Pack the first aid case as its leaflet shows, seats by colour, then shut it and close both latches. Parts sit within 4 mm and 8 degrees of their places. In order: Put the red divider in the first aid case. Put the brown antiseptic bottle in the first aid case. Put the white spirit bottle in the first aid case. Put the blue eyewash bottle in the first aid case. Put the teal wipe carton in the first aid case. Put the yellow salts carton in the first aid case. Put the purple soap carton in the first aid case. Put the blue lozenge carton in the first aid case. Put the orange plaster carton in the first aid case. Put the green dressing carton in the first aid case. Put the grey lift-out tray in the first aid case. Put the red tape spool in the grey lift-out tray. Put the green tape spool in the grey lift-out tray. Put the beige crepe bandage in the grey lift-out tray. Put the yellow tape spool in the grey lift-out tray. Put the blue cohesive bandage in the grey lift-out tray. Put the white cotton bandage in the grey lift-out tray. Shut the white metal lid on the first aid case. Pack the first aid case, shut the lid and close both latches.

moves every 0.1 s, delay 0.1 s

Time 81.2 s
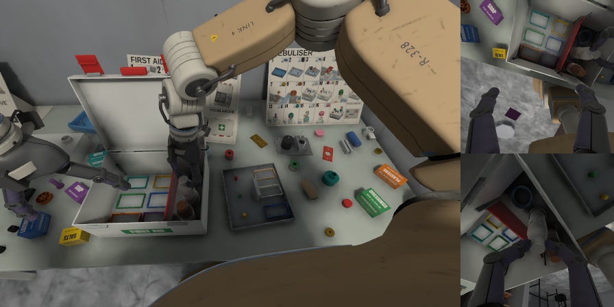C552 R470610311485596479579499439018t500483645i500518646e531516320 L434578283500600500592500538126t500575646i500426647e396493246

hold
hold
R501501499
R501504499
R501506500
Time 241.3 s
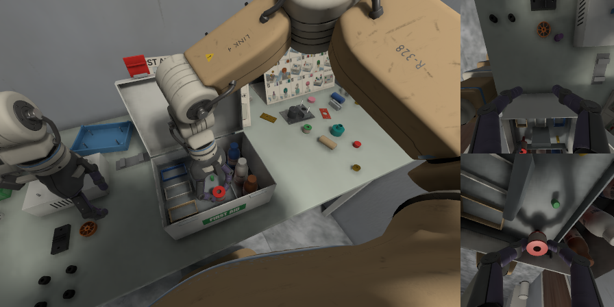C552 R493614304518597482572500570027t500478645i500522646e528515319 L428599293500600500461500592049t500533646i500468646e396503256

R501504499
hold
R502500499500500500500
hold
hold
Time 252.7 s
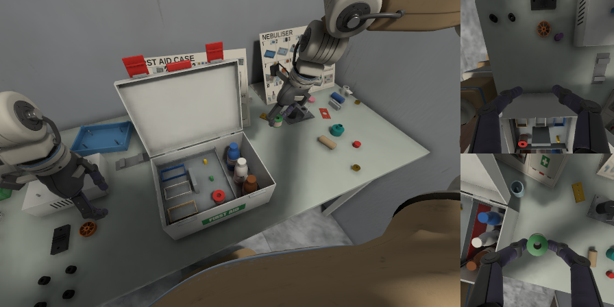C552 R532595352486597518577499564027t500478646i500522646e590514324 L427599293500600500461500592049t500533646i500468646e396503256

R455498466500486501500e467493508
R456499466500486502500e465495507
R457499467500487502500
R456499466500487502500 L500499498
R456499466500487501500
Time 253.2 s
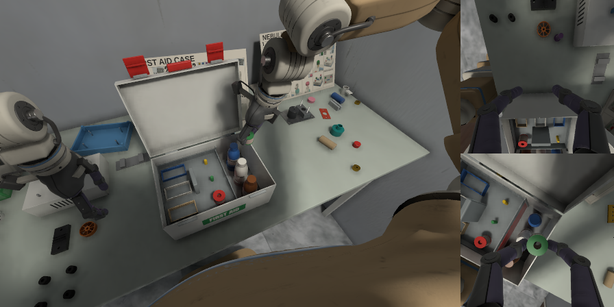C552 R509595334480597515559500581027t500478646i500522646e571511327 L427600293500600500461500592049t500533646i500468646e396503256

R457501467501487501500
R461510470501488502500
R466520474501489502500
R480528483
R492530492500498501500
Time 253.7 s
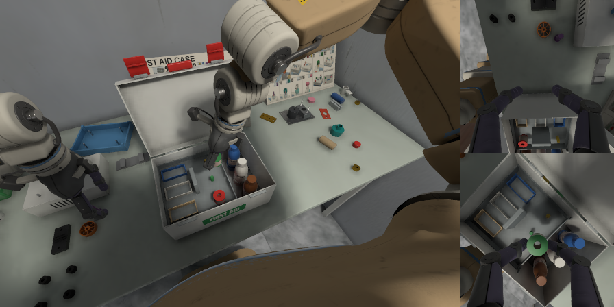C552 R488601319476596511540499592027t500478646i500522646e551515328 L428600293500600500461500592049t500533646i500468646e396503256

R499527498
R502521500e497514503
R502511499
hold
R501499499
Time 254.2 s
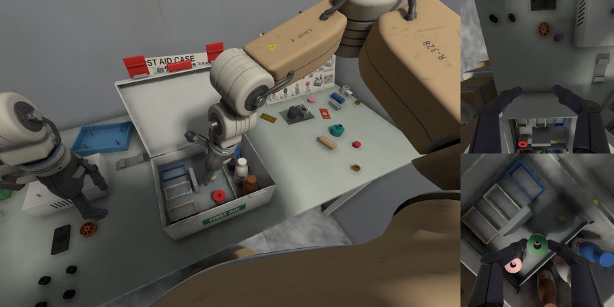C552 R487613318475596511540500592027t500478646i500522646e549521329 L428599293500600500461500592049t500533646i500468646e396503256

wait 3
R501499500
hold
hold
R501499499
hold
hold
R501499499
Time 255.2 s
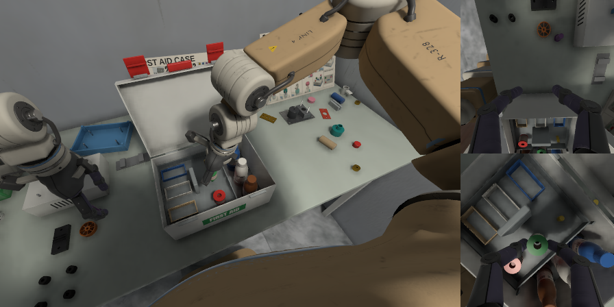C552 R488613319475596511540500592027t500478646i500522646e549521329 L428600293500600500461500592049t500533646i500468646e396503256

R501500499501500500500
R501501499
R500503499
R500504499
R501503499
R501502499
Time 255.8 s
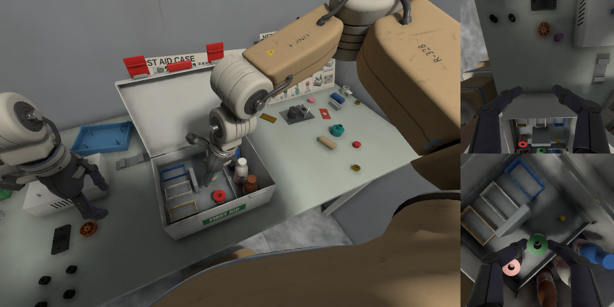C552 R487615319475596512540499592027t500478646i500522646e548523329 L428600293500600500461500592049t500533646i500468646e396503256

hold
hold
hold
R501501499
R501504499
R500505499
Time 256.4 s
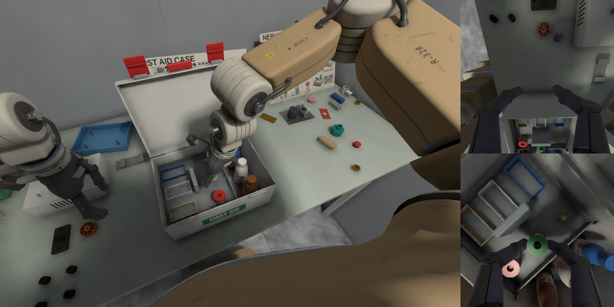C552 R488616319475596512540499592027t500478646i500522646e548524330 L428600293500600500461500592049t500533646i500468646e396503256

R500505499t500513495i500483495
R501504499
R501503499
hold
hold
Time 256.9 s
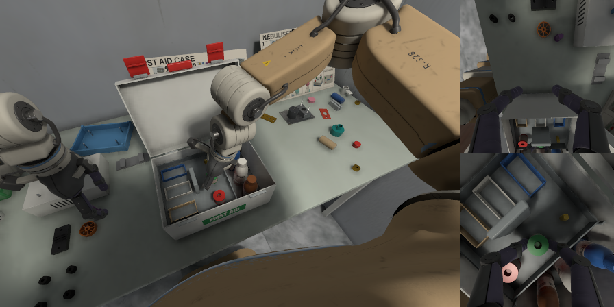C552 R487619319475596512540499592027t500479645i500522646e548526330 L428600293500600500461500592049t500533646i500468646e396503256

hold
Rt500506498i500490497
Rt500499500i500499500
Rt500498500i500502500
Rt500496500i500504500
Ri500504500
hold
Rt500498500
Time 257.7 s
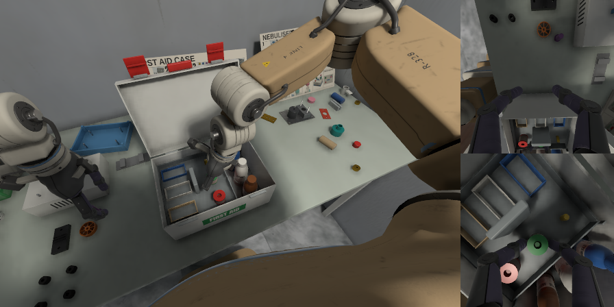C552 R487619319475596512540499592037t500473645i500527647e548526330 L428600293500600500461500592049t500533646i500468646e396503256

Ri500501500
Rt500498501
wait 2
R501486499
R502471499
R504460499
R506456499500501499500
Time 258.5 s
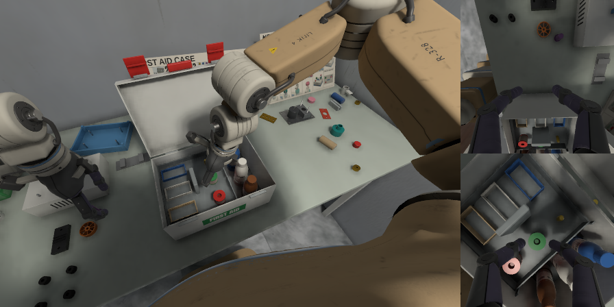C552 R488609319475596512540499592039t500472646i500528647e550519329 L428600293500600500461500592049t500533646i500468646e396503256

R511463499500505495500
R516475499499510492500
R520485499498512491500
R524492500499512490500e497487493
R526496499499512490500e496486492
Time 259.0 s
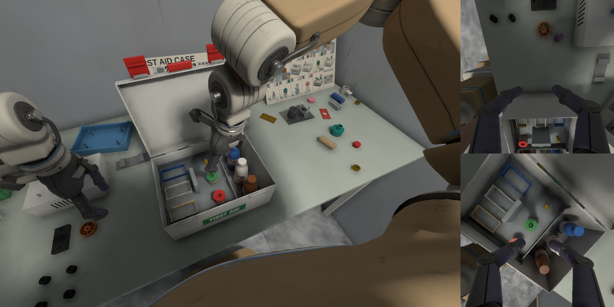C552 R497597319489599513554494584039t500472646i500528647e552508325 L428599293500600500461500592049t500533646i500468646e396503256

R526499499500512490500e495486492
R526500499500512490500e494486491
R526501500501512490500e494487491
R527501500502512490500e494492494
R525501499502511491500e495497497
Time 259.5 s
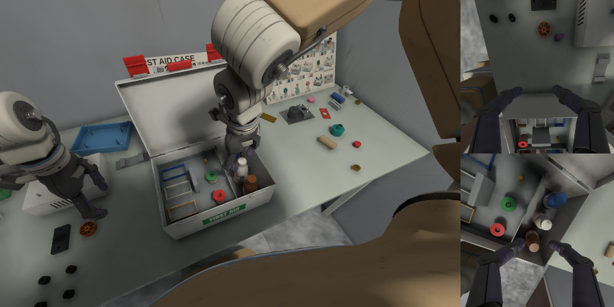C552 R512597319510598515569483570039t500472646i500528647e550501321 L428599293500600500461500592049t500533646i500468646e396503256

R516500499501507494500
hold
hold
hold
hold
hold
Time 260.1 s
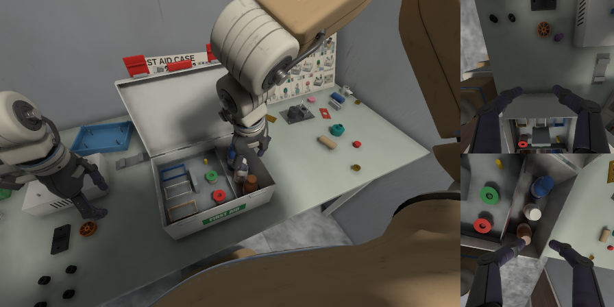C552 R516597319516598515572479566039t500472646i500528647e549500320 L428599293500600500461500592049t500533646i500468646e396503256

R501499498
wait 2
R500499499
hold
B500499500
B501494500
B502486500
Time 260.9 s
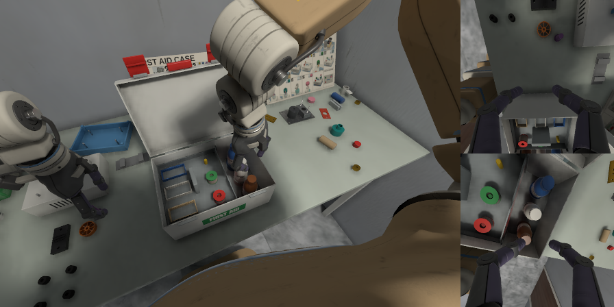C552 R516597319516598515572478566039t500472646i500528647e549500321 L428599293500600500461500592049t500533646i500468646e397503256

B503476500
B505465500
B506457499
B507449499
B508442500
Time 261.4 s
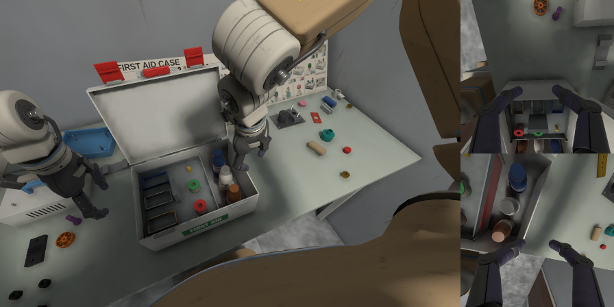C552 R516598319516598515572479566039t500472646i500528647e549501321 L428599293500600500461500592049t500533646i500468646e397503256

B508437500
B509433499
B509432499
B509432499
B509434499
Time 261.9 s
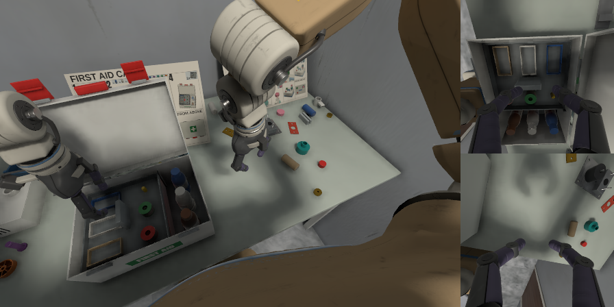C552 R515598319516598515572479566039t500472646i500528647e548500320 L427599293500600500461500592049t500533646i500468646e396503256

B508436500
B508440500
B507448499
B506455499
B505465500
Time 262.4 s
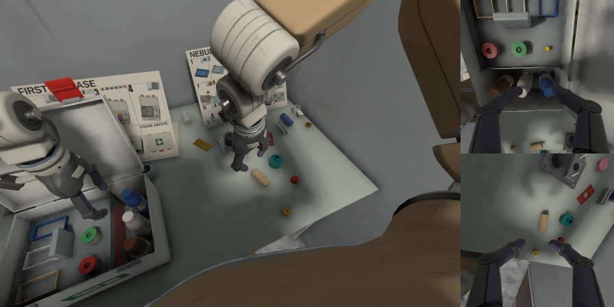C552 R515598319515598514572479566039t500472646i500528647e547500320 L427599293500600500461500592049t500533646i500468646e395503255

B503474500
B502485500
hold
hold
hold
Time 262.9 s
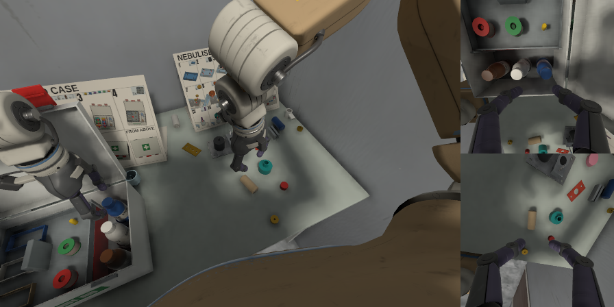C552 R515598319516598515572479566039t500472646i500528647e548500320 L427599293500600500461500592049t500533646i500468646e396503255

hold
hold
R497512500500501500500t500492500i500508500
R492526500500502500500t500490500i500510500
R492539500500503500500i500509500
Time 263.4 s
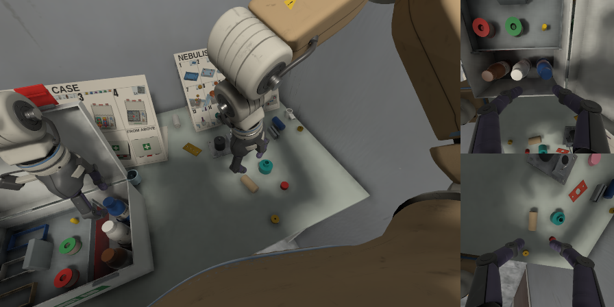C552 R514603319516598514573479565050t500466646i500533647e545505322 L427599293500600500461500592049t500533646i500468646e396503256

R496548499500503501500
R500549499500503501500
R502543499501503501500
R502525499501502501500
hold
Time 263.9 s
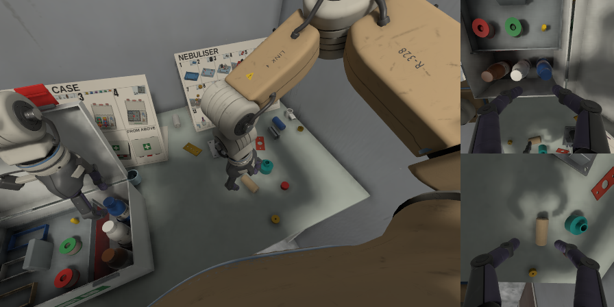C552 R513625319517598513577479561059t500462646i500537647e538522326 L428599293500600500461500592049t500533646i500468646e396503256

hold
hold
Rt500510500i500510500
Rt500505502i500517500
Rt500506502i500516500
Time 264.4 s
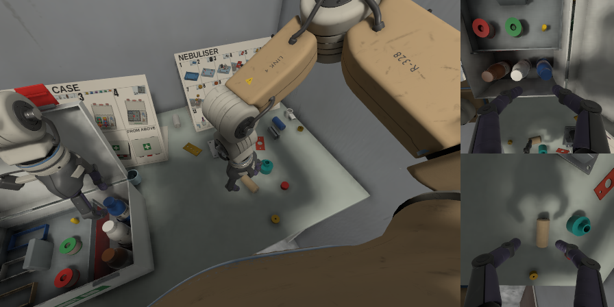C552 R513625319516598513577479561060t500468647i500545647e539522326 L428599293500600500461500592049t500533646i500468646e396503256

Rt500506501i500511499
Rt500509500i500505500
Rt500509500i500502500
Rt500509499
Rt500509499
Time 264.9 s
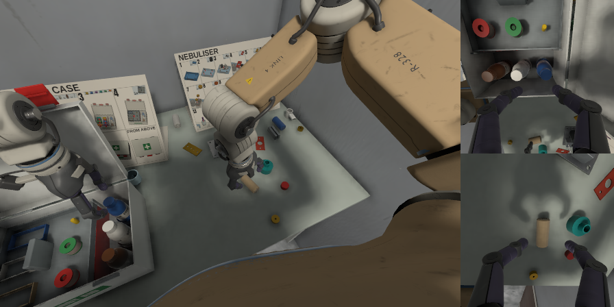C552 R513625319516598513577479561060t500479648i500556647e539522326 L428599293500600500461500592049t500533646i500468646e396503256

Rt500509499
Rt500509499
Rt500509498
hold
R500501499
